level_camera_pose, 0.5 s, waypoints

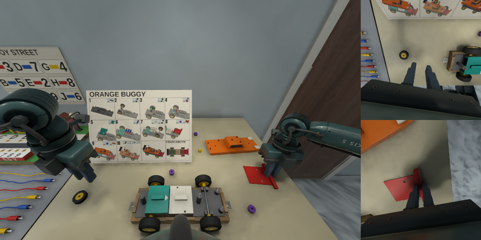R 339 424 257, -1 99 -14, 100 0 -9, 11. L -259 313 182, 1 100 0, 98 -1 -22, 25. Base. Head 0 35. Camera 442, 0 57 82, 100 0 0
R585606314499599486600500491011 L435578296501600500598499478025 B500500500 E500500

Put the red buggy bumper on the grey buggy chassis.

R576594310499599485600500490000 L435578296501600500598499478024 E501500
